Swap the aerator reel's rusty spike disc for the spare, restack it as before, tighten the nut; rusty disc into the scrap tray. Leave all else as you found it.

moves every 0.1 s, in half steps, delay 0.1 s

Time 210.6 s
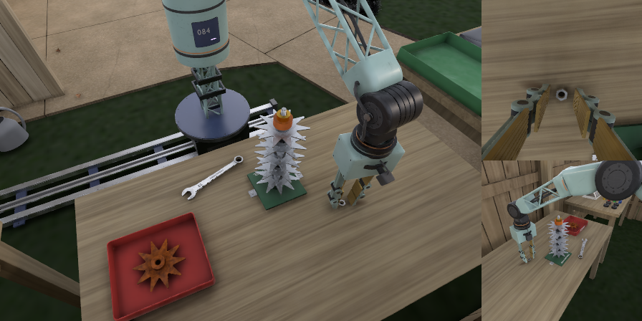C551 R570675354500600500402500481043e519540448

R500504500
hold
R500500500500500500470
hold
hold
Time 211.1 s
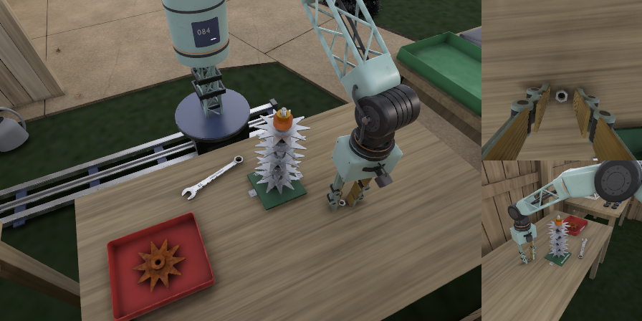C551 R570677354500600500402500481043e519541447

hold
hold
hold
hold
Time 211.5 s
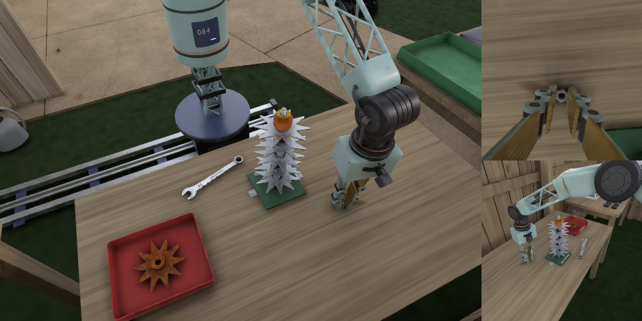C551 R570677354500600500402500481018e519541447

hold
R500484500
R500464500
R500432500
R500412500
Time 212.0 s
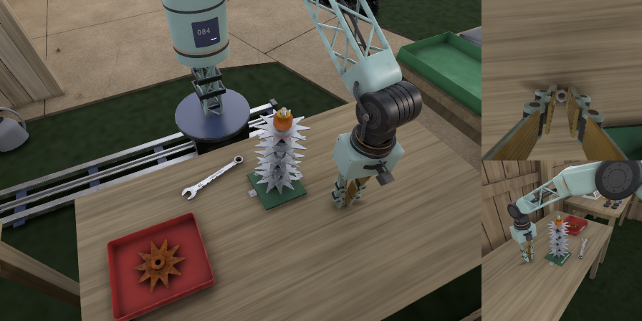C551 R570673354500600500402500481018e519538448

R500398500
R498394501
R492394503
R487394505
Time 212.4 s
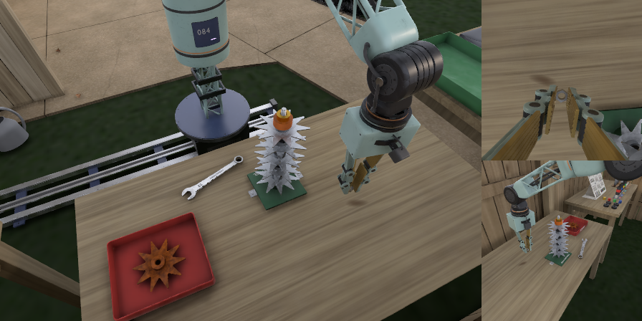C551 R570653354500600499402500481018e517524451

R476398509503502500500
R467402513
R455406517503502500500
R449410522
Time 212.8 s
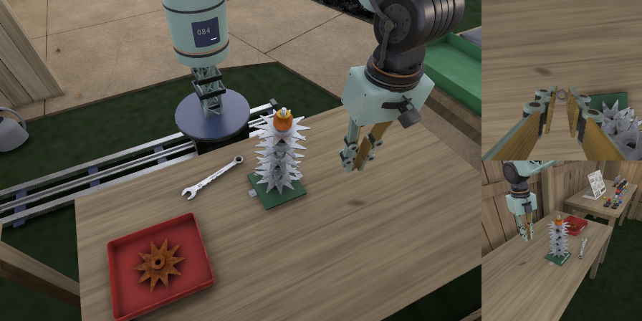C551 R564628356501600499402501482018e510502457

R440414524504502502500
R436418525502504503500
R430426527
R427428530504502502500
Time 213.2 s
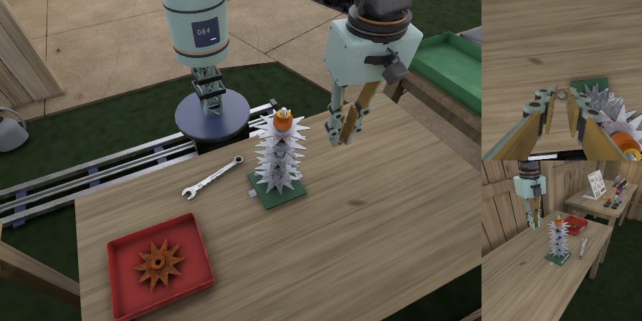C551 R551610361501600499401501484018e501483464

R421436532504502502500
R416444533504502502500
R419458533
R425474528502502503500
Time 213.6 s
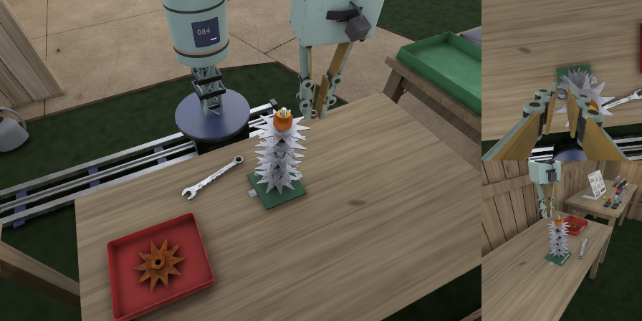C551 R536598367501600499401501485018e492470470

R445496520
R464510513
R484516505
R494512502
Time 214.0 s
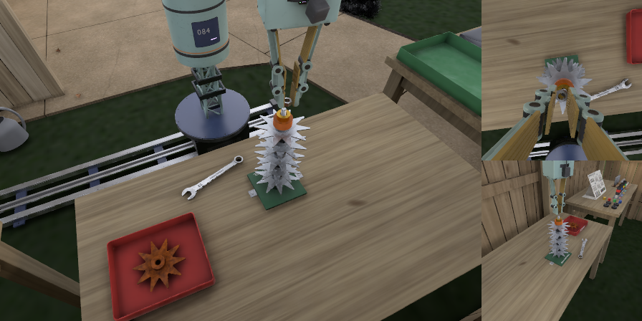C551 R523596372501600500401501486018e485463473

hold
hold
hold
R500502500
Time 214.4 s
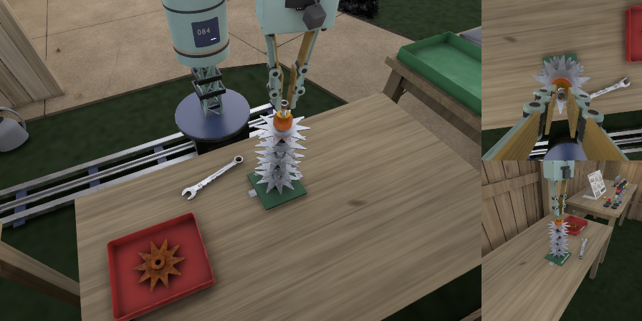C551 R523597372500600500401500486018e486463473

R501504502
R501506502
R501508502
R500510500
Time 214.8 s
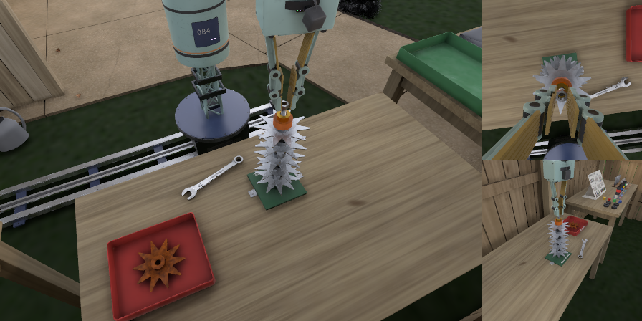C551 R523598372500600500401500486018e486463473

R500510500
R500510500
R500510500
R500512500
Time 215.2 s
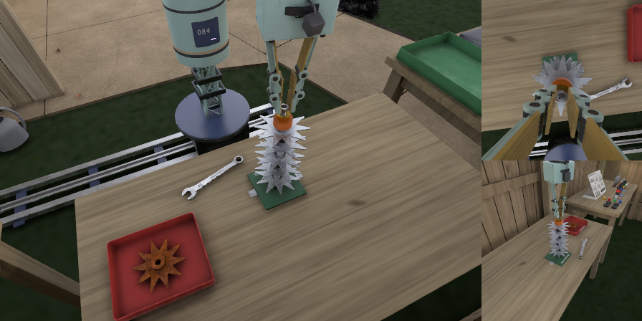C551 R523600372500600500401500486018e486464472

R500510500
R500510500
R500500500
hold
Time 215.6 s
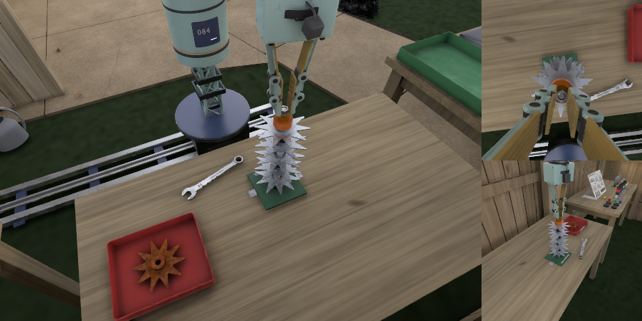C551 R523601372500600500401500486018e486465472

hold
hold
hold
hold
R500500500500534500500
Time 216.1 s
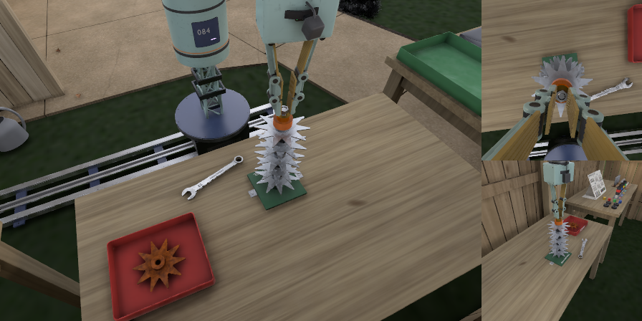C551 R523601372500600500401500486018e486465472

R500500500500570500500
R500500500500582500500
R500500500500580500500
R500500500500580500500
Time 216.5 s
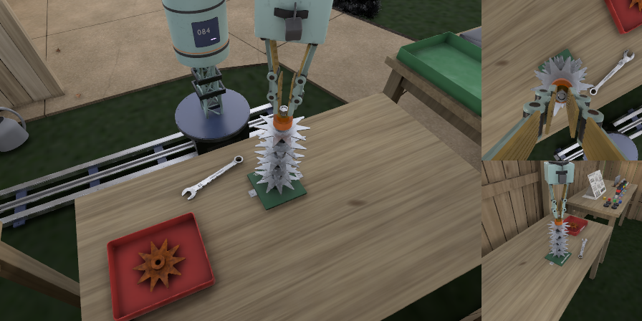C551 R523601372500600500406500534018e486465472

R501500502500580500500
R501500502500582500500
R500500500500582500500
R500500500500582500500
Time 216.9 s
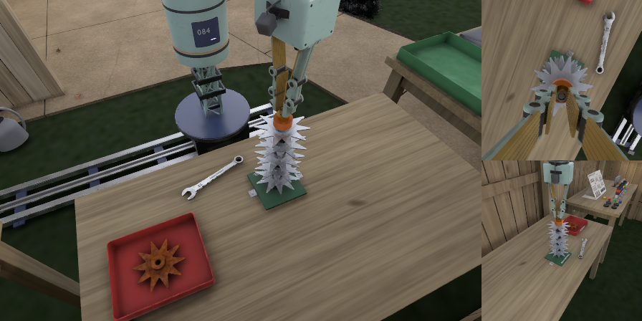C551 R523601372500600500443500582018e486465472

R500500500500582500500
R500500500500582500500
R500500500500582500500
R500500500500582500500
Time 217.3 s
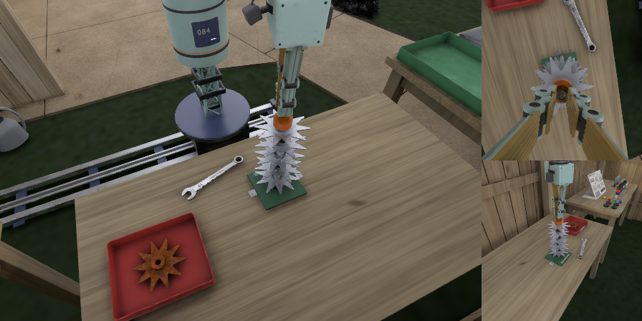C551 R523601372500600500501500600018e486465472

R501500502500580500500
R500500500500580500500
R500500500500582500500
R500500500500582500500
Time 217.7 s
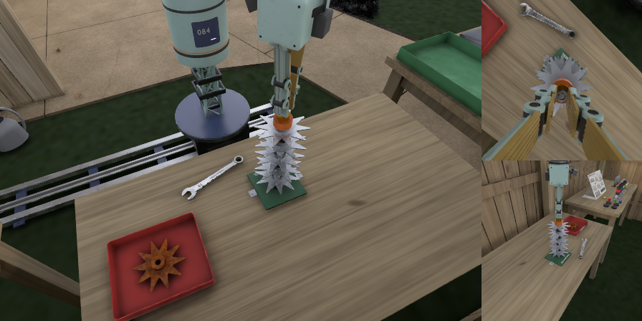C551 R523601372500600500565500576018e486465472

R500500500499582498500
R500500500500580500500
R500500500500580500500
R500500500500582500500
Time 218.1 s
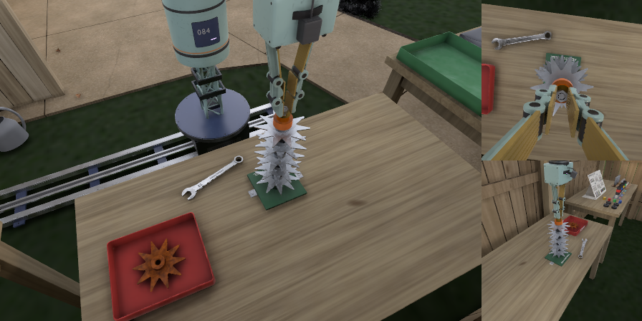C551 R523601372500600500597500524018e486465472

R500500500500582500500
R500500500500582500500
R500500500500582500500
R500500500500582500500
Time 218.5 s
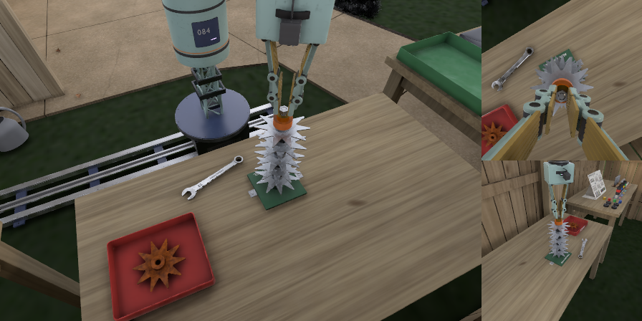C551 R523601372500600500596500471018e486465472

R500500500500582500500
R500500500500582500500
R500500500500580500500
R500500500500580500500
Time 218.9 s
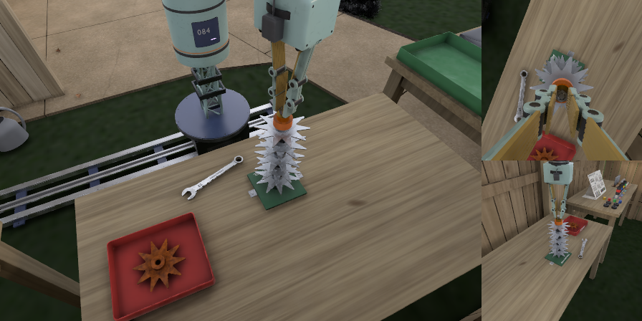C551 R523601372500600500561500420018e486465472

R500500500500582500500
R500500500500582500500
R500500500500582500500
R500500500500582500500
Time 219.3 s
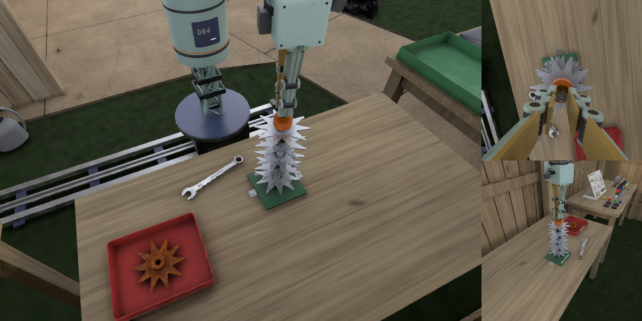C551 R523601372500600500503500400018e486465472

R500500500500582500500
R500500500500582500500
R500500500500582500500
R500500500500576500500
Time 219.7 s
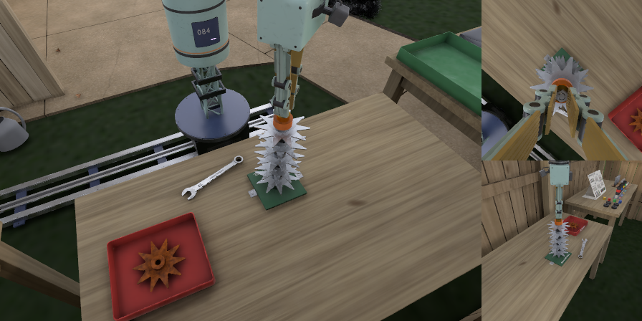C551 R523601372500600500438500421018e486465472

R501500502500566500510
R500500500500546500508
hold
R500500500
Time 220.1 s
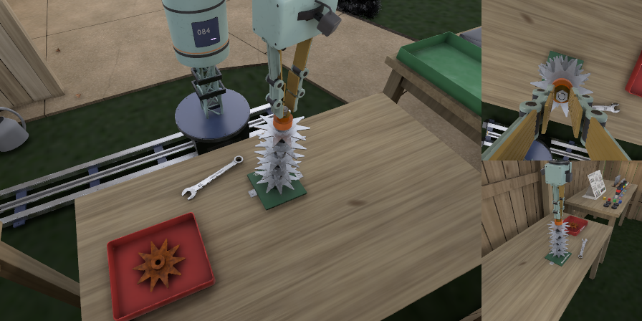C551 R523601372500600500415500447029e486465472

hold
R500500500500478500500
R500500500500446500500
R500500500500424500500
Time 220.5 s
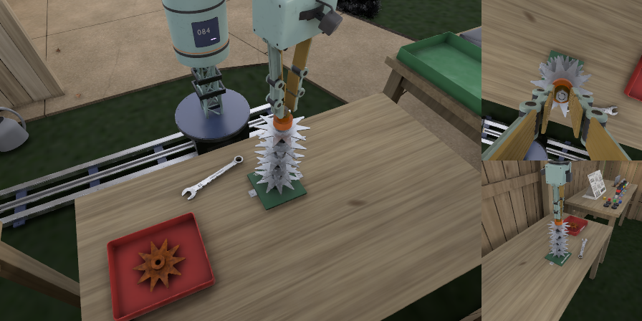C551 R523601372500600500422500437027e486465472

R500500500500418500500
R500500500500418500500
R500500500500418500500
R500500500500420500500
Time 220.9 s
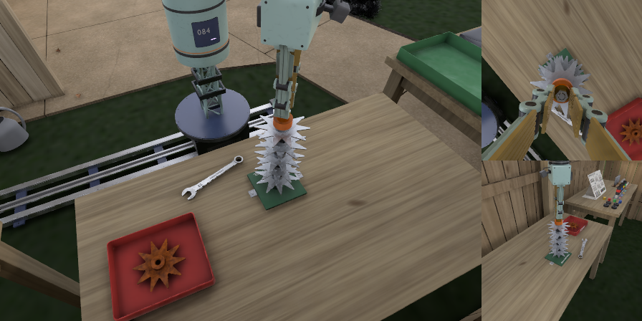C551 R523601372500600500480500402027e486465472

R500500500500420500500
R500500500500418500500
R500500500500418500500
R500500500500420500500
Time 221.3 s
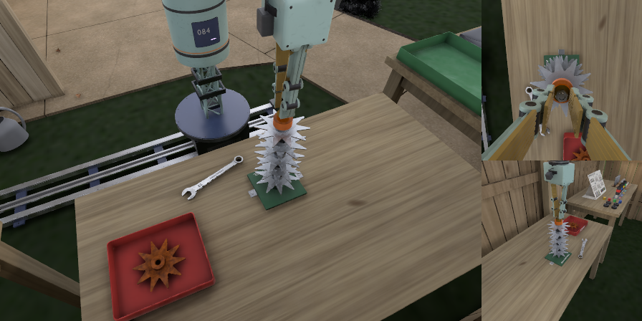C551 R523601372500600500533500406027e486465472

R500500500500418500500
R500500500500418500500
R500500500500418500500
R500500500500420500500
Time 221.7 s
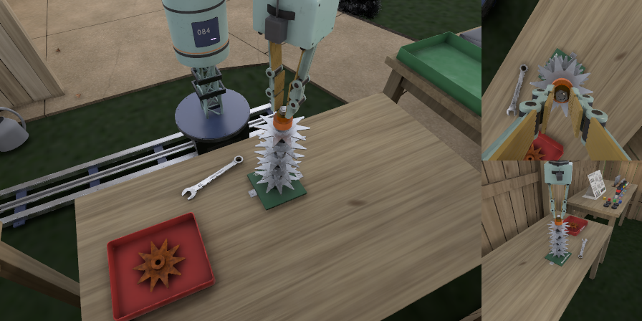C551 R523601372500600500586500449027e486465472

R500500500500420500500
R500500500500418500500
R500500500500418500500
R500500500500420500500
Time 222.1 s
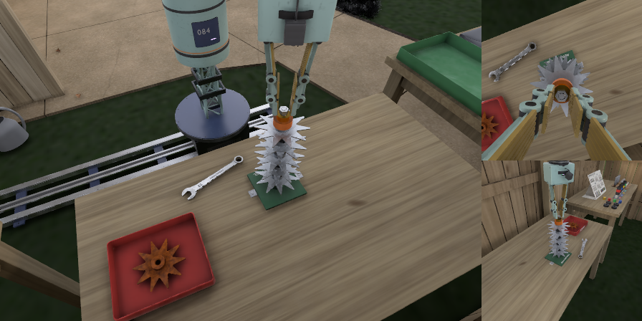C551 R523601372500600500600500501027e486465472

R500500500500418500500
R500500500500418500500
R500500500500418500500
R500500500500418500500
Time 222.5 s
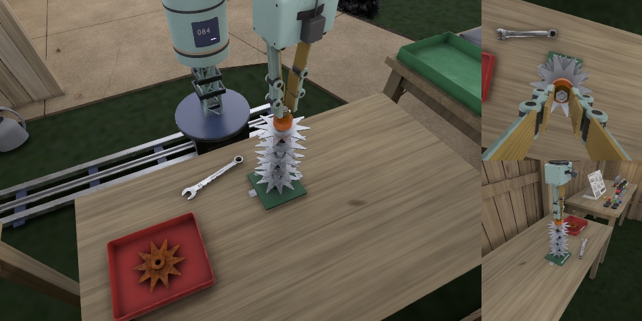C551 R523601372500600500581500558027e486465472

R500500500500420500500
R500500500500420500500
R500500500500418500500
R500500500500418500500
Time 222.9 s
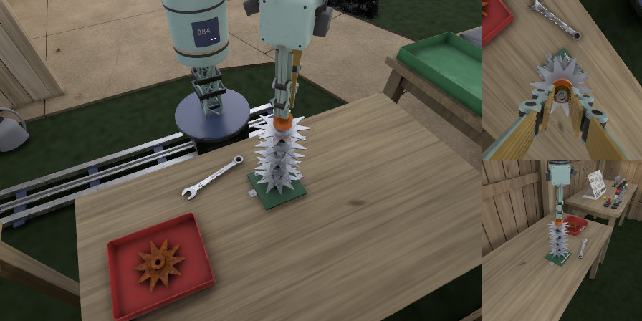C551 R523601372500600500533500595027e486465472

R500500500500418500500
R500500500500420500500
R500500500500418500500
R500500500500418500500
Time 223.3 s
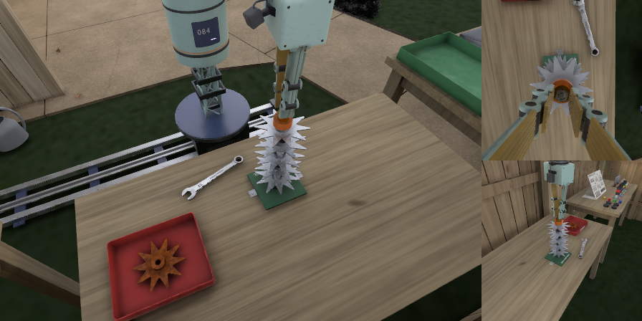C551 R523601372500600500472500596027e486465472

R500500500500418500500
R500500500500422500500
R501500502500430500500
R501500502500444500500
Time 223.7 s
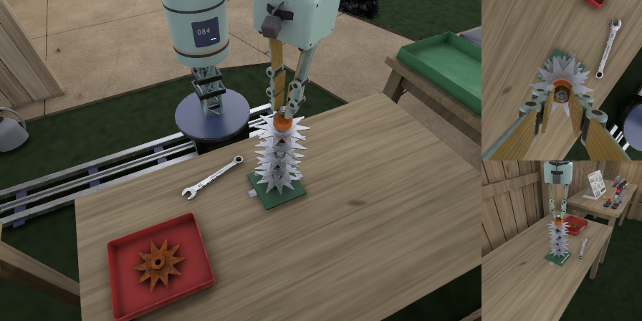C551 R523601372500600500419500558027e486465472

R500500500500470500500
hold
R500500500500500500500
R500500500
R500500500500500500486
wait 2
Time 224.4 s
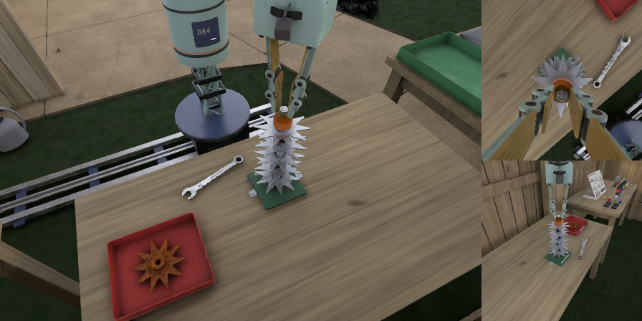C551 R523601372500600500412500547027e486465472

hold
hold
hold
R500500500500510500500
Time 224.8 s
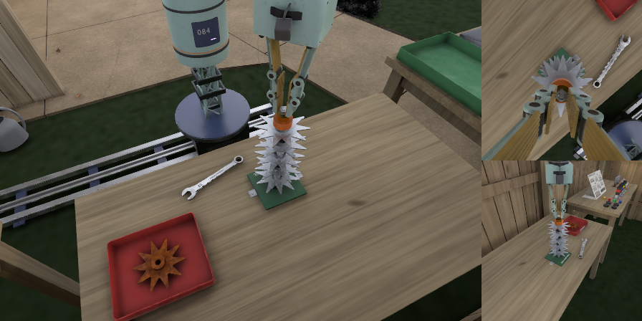C551 R523601372500600500412500547019e486465472

R500500500500542500500
R500500500500570500500
R500500500500580500500
R500500500500580500500
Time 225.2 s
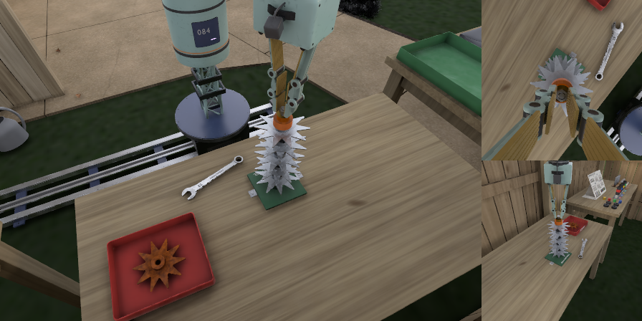C551 R523601372500600500434500575018e486465472

R500500500500582500500
R500500500500582500500
R500500500500582500500
R500500500500580500500
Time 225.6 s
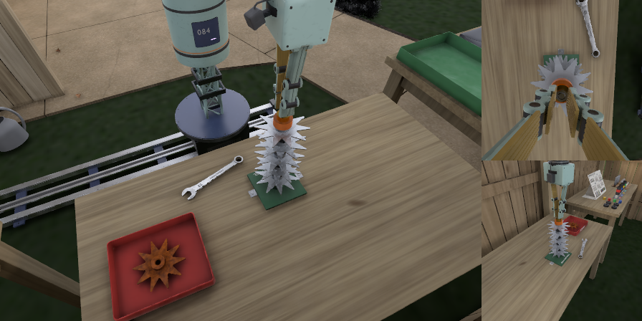C551 R523601372500600500482500598018e486465472

R498500501500580500500
R498500501500582500500
R498500501500582500500
R498500501500582500500
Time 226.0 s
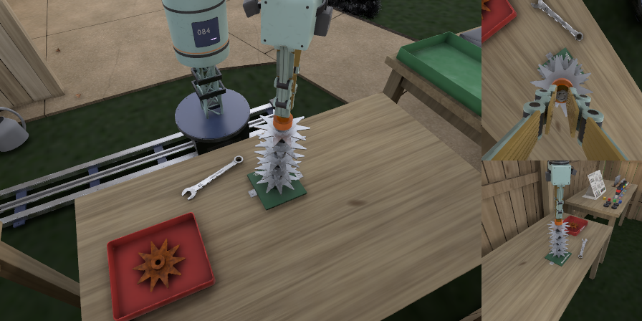C551 R523601372500600500549500587018e486465472

R498500501500580500500
R500500503500582500500
R501500502501582502500
R501500502501580502500
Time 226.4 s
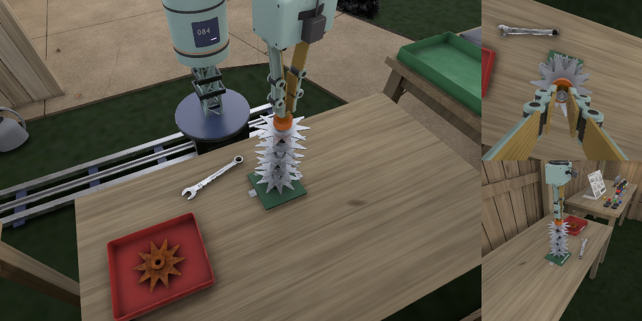C551 R523601372500600499587500549018e486465472

R498500501500580500500
R498500501499582498500
R500500503500582500500
R501500502502582499500
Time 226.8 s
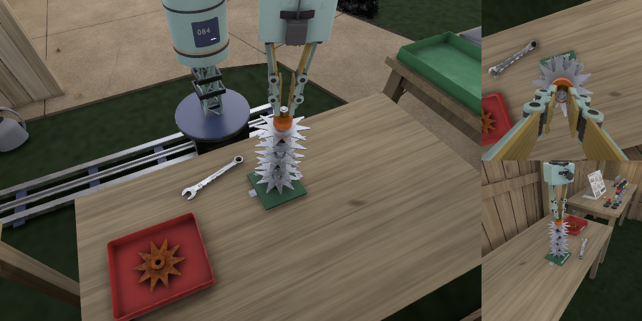C551 R523601372500600499599500490019e486465472

R501500502502582499500
R501500502502582499500
R501500502500580500500
R501500502500580500500
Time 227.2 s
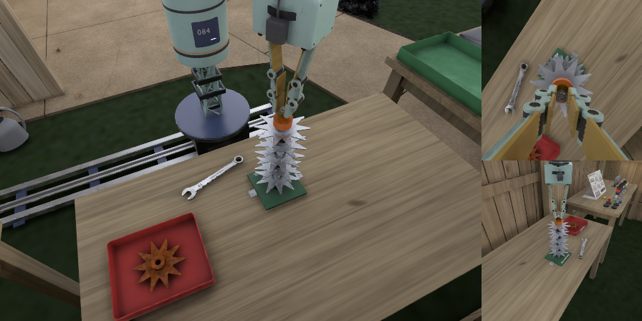C551 R523601372500600500570500428018e486465472

R501500502500582500500
R501500502502582499500
R501500502500580500500
R501500502500582500500
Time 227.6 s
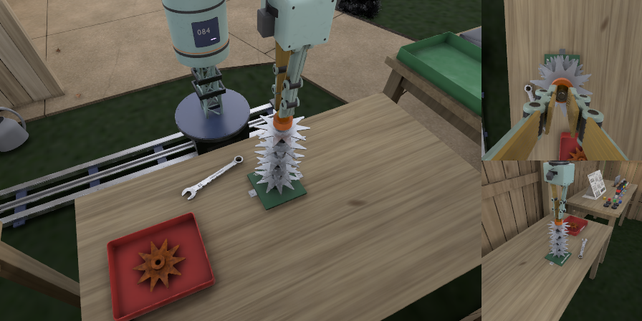C551 R523601372500600500515500401018e486465472

R501500502500582500500
R500500500502582499500
R500500500499582498500
R501500502499580498500
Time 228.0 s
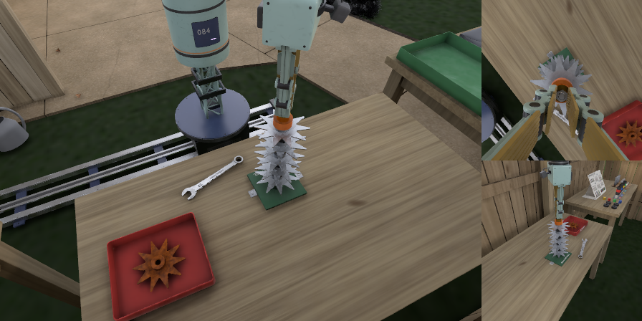C551 R523601372499600500462500407018e486465472

R501500502500574500500
R500500500502564499510
R500500500500540500508
R500500500500516500500
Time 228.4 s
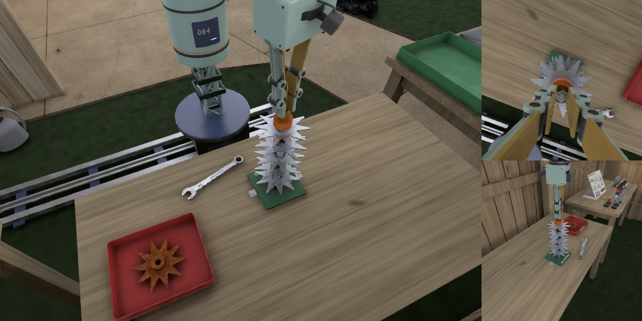C551 R523601372500600500419500441019e486465472

hold
R500502500500496500500
R500500500500470500500
R500500500500440500500
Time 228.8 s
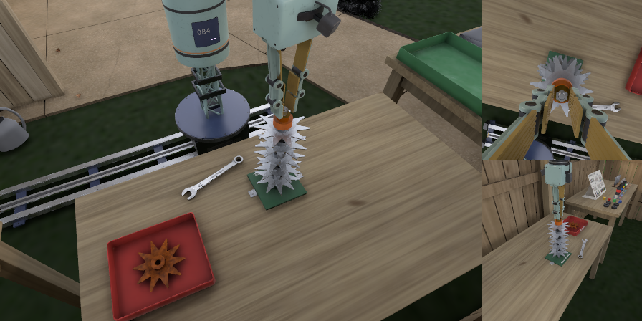C551 R523601372500600500415500447027e486465472

R500500500500422500500
R500500500500418500500
R500500500500418500500
R500500500500418500500
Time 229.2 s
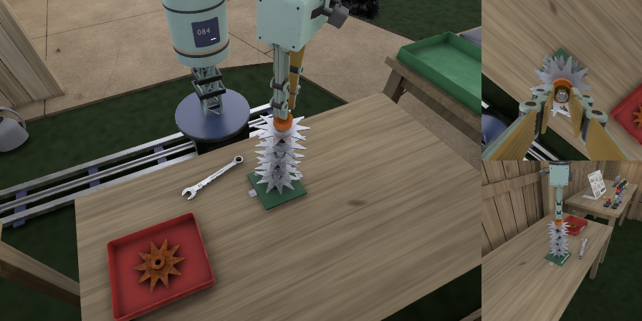C551 R523601372500600500454500411027e486465472

R500500500500418500500
R500500500500418500500
R500500500500420500500
R500500500500420500500
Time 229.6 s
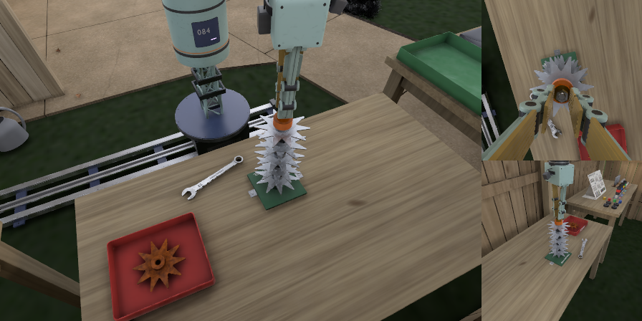C551 R523601372500600500522500402027e486465472

R500500500500418500500
R500500500500418500500
R500500500500418500500
R500500500500420500500
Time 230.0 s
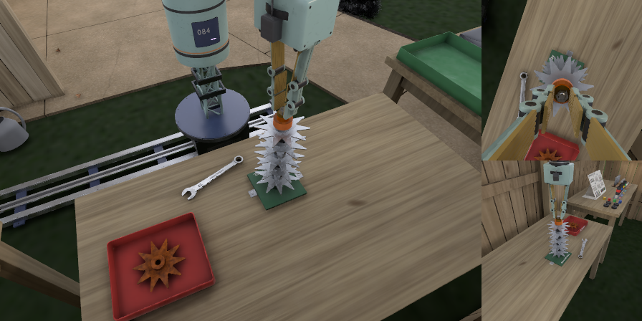C551 R523601372500600500569500427027e486465472

R500500500500420500500
R500500500500420500500
R500500500500418500500
R500500500500418500500
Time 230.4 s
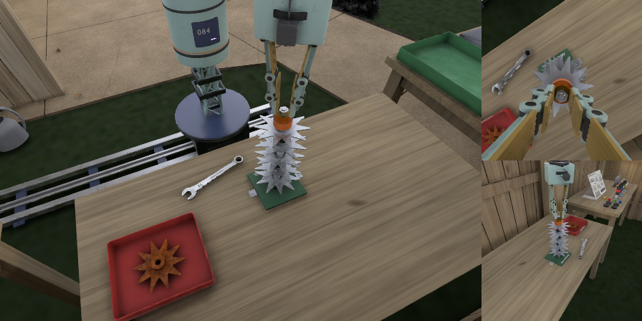C551 R523601372500600500599500488027e486465472

R500500500500418500500
R500500500500420500500
R500500500500420500500
R500500500498418501500
